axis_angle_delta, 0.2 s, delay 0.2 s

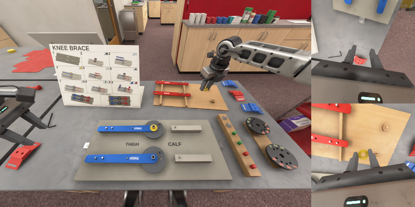R 555 -262 86, 13 2 -99, 32 -95 2, 30. L 260 350 151, -1 0 -100, -100 -1 1, 40. Base. Head 0 47. Camera 120 0 428, 68 0 -73, 0 -100 0

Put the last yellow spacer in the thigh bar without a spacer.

right position: -9.4 7.9 -0.1; rotation: 0.05 0.21 0.98 24.3; gripper: 0.0
left position: 0.0 0.0 0.0; rotation: 0.32 -0.95 0.01 0.1
base: 0.0 0.0 0.0
